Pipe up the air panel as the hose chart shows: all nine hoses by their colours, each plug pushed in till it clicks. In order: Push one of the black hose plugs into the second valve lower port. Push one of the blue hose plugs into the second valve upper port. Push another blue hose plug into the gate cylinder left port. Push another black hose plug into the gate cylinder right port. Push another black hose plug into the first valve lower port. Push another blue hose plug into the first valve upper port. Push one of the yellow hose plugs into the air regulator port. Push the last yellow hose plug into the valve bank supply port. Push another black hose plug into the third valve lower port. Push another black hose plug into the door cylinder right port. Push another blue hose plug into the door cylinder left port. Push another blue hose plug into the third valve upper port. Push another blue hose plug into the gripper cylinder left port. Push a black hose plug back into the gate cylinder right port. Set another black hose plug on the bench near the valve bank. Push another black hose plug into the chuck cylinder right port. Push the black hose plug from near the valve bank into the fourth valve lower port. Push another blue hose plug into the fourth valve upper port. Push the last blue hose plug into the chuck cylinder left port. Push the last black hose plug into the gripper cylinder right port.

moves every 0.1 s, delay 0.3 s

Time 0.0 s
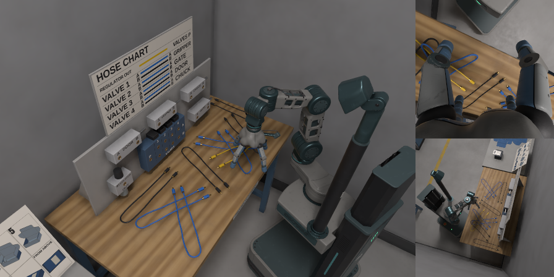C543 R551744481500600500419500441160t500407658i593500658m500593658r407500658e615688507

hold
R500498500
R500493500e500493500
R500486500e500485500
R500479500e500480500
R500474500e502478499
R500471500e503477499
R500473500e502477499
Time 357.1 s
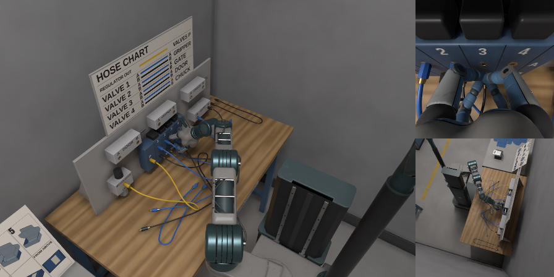C543 R468760519438569539579552533008t500488651i504500649m500515654r484500654e519700429

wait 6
R498499500t500512493i485500489m500472481r528500481
R499499499t500504498i496500497m500483490r517500490
R501499498t500491504i513500506m500501500r499500500
R502499497t500484506i523500509m500512503r488500503
R505499496t500485505i521500508m500514503r486500503
R507499496i514500504m500513503r485500503
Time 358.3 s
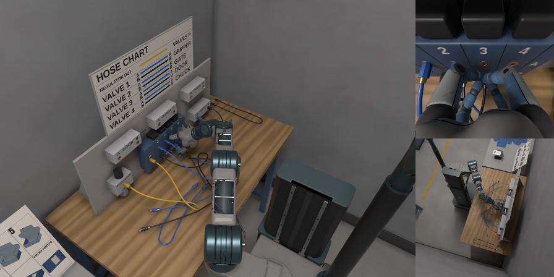C543 R468760518438568539578552534009t500488652i506500649m500516654r484500654e519699428

Rt500495501m500505501r488500502
Rt500499500
R500501499
Rr496500501
Rr497500501
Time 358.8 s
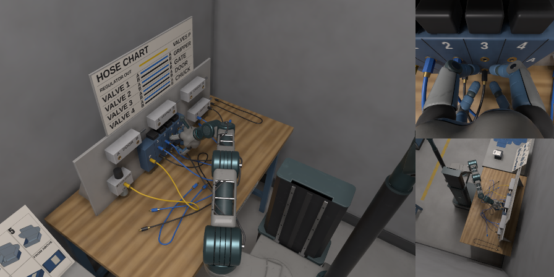C543 R470759517438568539578552534039t500471658i528500657m500529657r470500657e520698427

Rr498500501
R500500500r499500501
Rr500500501
R500501500
R500504500502501501500r501500500
R500507500502501503500t500506500i495500500m500494500r507500500
R499507500502500503500t500512500i488500500m500488500r514500499
R500506501502500502500t500512500m500488500r513500499
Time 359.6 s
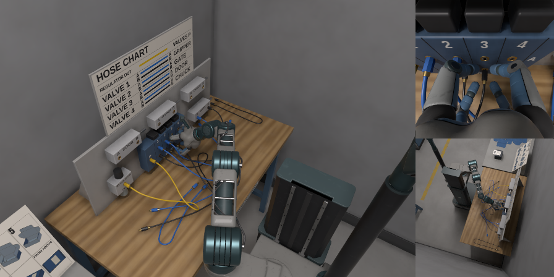C543 R470760517438567540578553534039t500471657i528500657m500529657r470500658e520699426

Rt500511500i489500500m500488500r508500500
Rt500505497i492500496m500491496r509500496
Rt500506497i491500496m500489495r512500495
Rt500506497i491500496m500487494r514500494
Ri492500497m500487494r515500494
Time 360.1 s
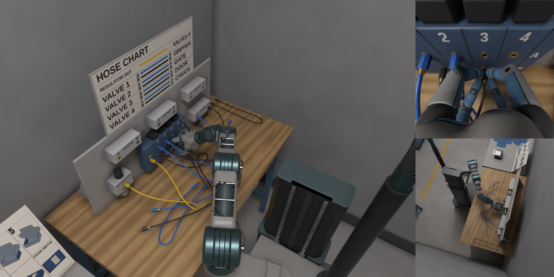C543 R470762517436564541577554534011t500487656i513500656m500517658r483500658e521700426

Rt500505498i492500496m500486493r516500493
R498500501i492500495m500485492r517500492
Rt500506497i491500495m500483491r518500491
Ri490500495m500482491r519500491
Rt500507496i489500494m500481490r520500490
Rt500508496i488500493m500480489r521500489
R497499502t500508495i487500492m500479488r522500488
Rt500509495i486500491m500478487r523500487
R497498502i485500491m500477487r524500486
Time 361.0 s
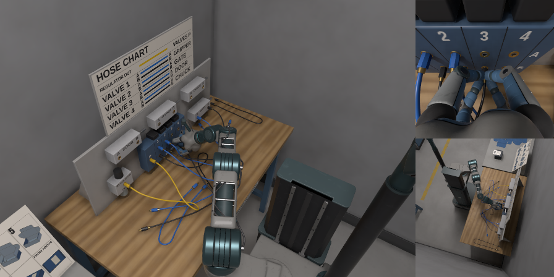C543 R470762517436565541577554534007t500490655i509500655m500516658r484500658e521700426

R495498503t500510494i484500490m500476486r525500485
R493498505t500511494i483500489m500475485r526500484
R490499506i482500488m500474484r527500483
R490499506t500511493
R491498506
hold
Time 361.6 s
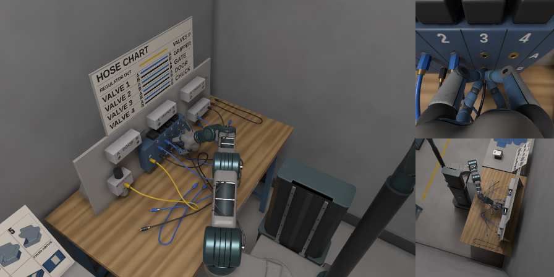C543 R469762517436565541577554534006t500491655i509500654m500516657r484500658e520700427

R491499505t500512493i481500487m500473483r529500482
R492500505t500513492i480500486m500472482r530500481
R493499504i479500486m500471481r531500481
R495498503
hold
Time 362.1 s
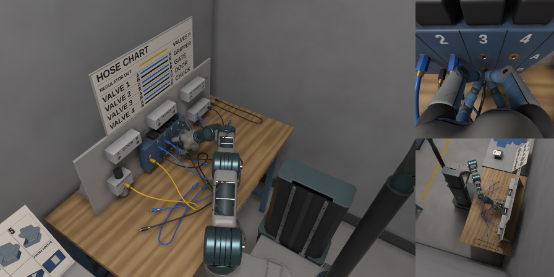C543 R469762517436565541577554534006t500491654i509500654m500515657r484500658e520700427

hold
hold
hold
R497498501m500472482r530500481
R500498500t500506496i488500492m500481488r521500487
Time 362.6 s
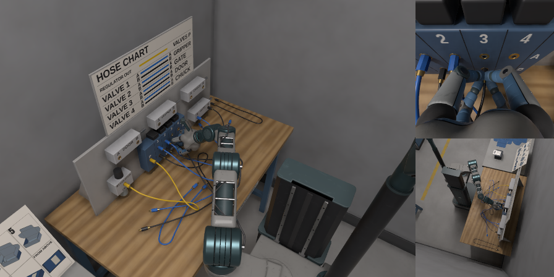C543 R469762517436565541577554534006t500491654i509500654m500515657r484500658e521700427

R501498499t500492501i506500500m500498496r502500496
R503498498t500482503i518500503m500511500r489500500
R506498497t500483503i519500503m500513500r487500500
R508497495i514500503m500513501r486500501
R508494494m500506501r488500501
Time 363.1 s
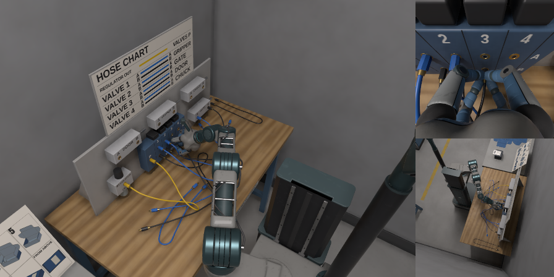C543 R470762517436564541576554535016t500483655i514500654m500518656r482500656e521700426

R509489494m500501500r491500501
R514480490500498500500m500499500
R516471487500495500500
R512464485500493500500r498500500e511485494
R505463483500492501500r503500500
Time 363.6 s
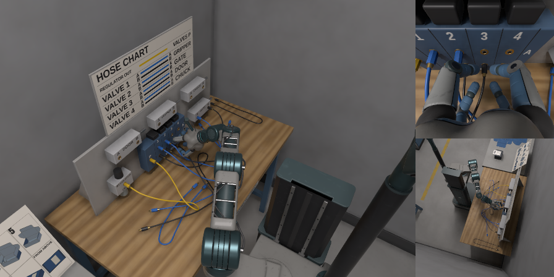C543 R475756513435564541576554536038t500472657i528500657m500529657r468500657e523695423

R496469478500491501500r505500500
R488477471500490501500
R483487463500490501500
R481495458500490501500
R481499455500490501500
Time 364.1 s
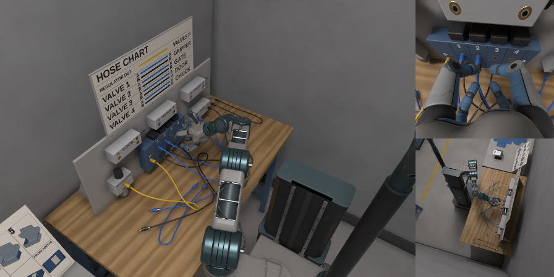C543 R475739500429563530569555548038t500472657i528500657m500529657r470500658e526687418

R481500454500490501500e493494475
R481500454500490500500e493497477
R481500454499490500500
R481500455499490501500
R482501455499490501500
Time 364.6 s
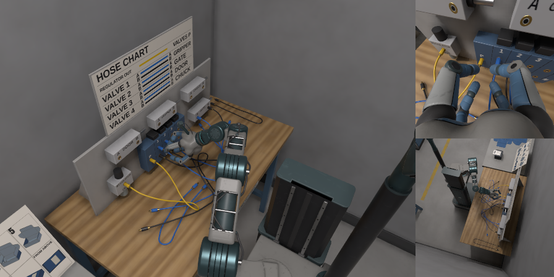C543 R465738478424562519559555559038t500472657i528500657m500529657r471500658e522683405

R482500454500490500500
R482500453500490500500
R482500454500490501500
R483500455500490501500
R483502454499490500500
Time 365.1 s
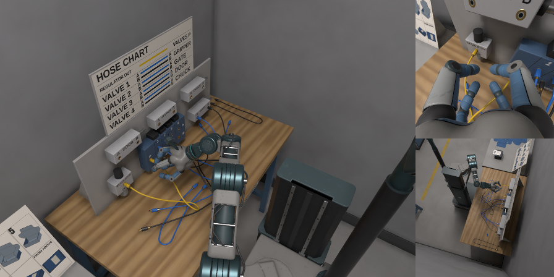C543 R454739450421561504546556569038t500472657i528500657m500529657r471500658e519678392

R484505456499490500500e495499481
R487515463499490501500
R490526470500490501500
R493537477500490501500
R495544480500490500500
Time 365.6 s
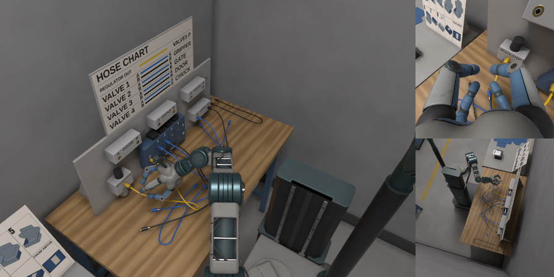C543 R447742429420560490533557575038t500472657i528500657m500529657r471500658e516677382

R496545483499492500500
R496541485499493500500
R497530489500496500500
R498519493
R499508496
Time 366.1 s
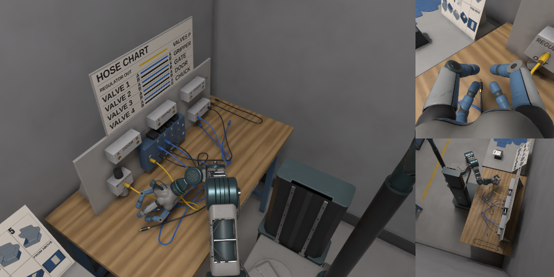C543 R443765417423559476519557580038t500472657i528500657m500529657r471500658e514687387

R500502499500500500500
hold
hold
R499507500
R499515499500499500500e499512504
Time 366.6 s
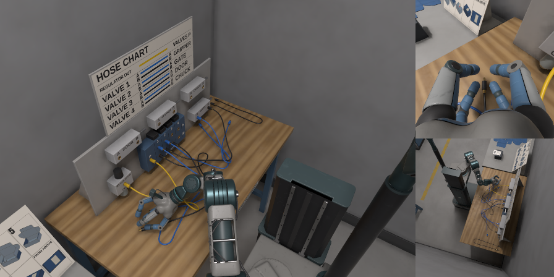C543 R443768416422559476519557580038t500472657i528500657m500529657r471500658e514689388

R499520499e499515505
R500520499e499513505
R500516500e500510502
R500511500
R500507500
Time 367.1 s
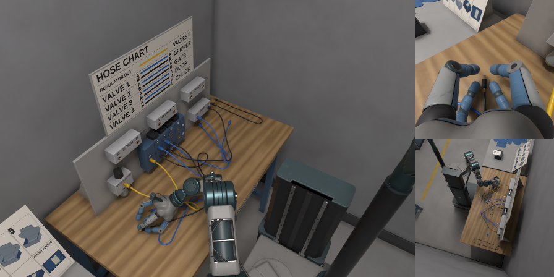C543 R443777416423559475518557580038t500472657i528500657m500529657r471500658e513695390

R500507500
R500506500
Rm500503501
R500505500m500504502r496500502
Rt500506500i494500500m500498502r502500502
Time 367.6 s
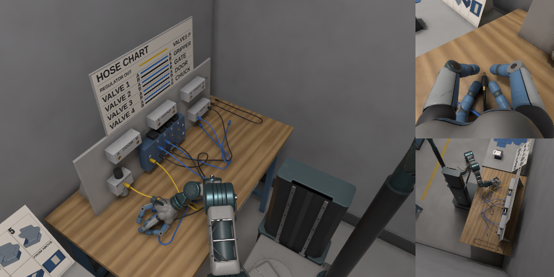C543 R443779416423558476518557580034t500472657i528500657m500525656r475500656e513697391

R500505500t500503499i497500499m500500501r500500501
R499506500t500509496i486500494m500490496r510500496
Rt500516492i476500488m500479489r521500489
R499505499t500522488i467500479m500469480r531500480
Rt500517491i475500484m500469480r531500480
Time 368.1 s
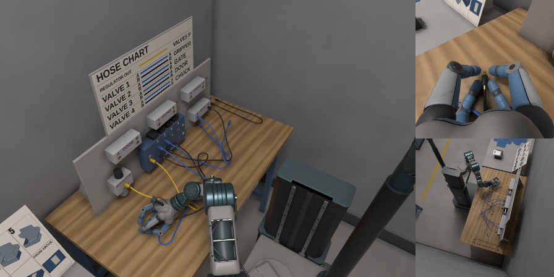C543 R443780416423559476518557580025t500477656i523500656m500521656r479500656e513698391

Rt500511494i483500489r531500480
hold
Rt500511494m500470480
R499500500
R499495500m500469480
R499486500t500512493r531500480
R500478499i484500488
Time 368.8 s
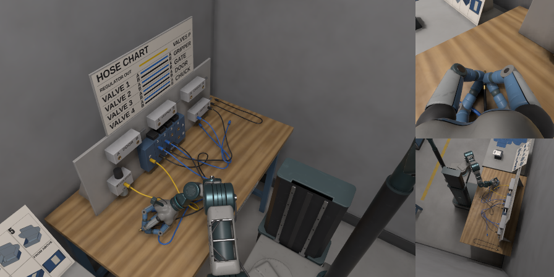C543 R443780416423559476519557580010t500489651i506500649m500518654r482500654e513697391

R500477500
R500479500r531500479
R500487500i483500488
hold
hold
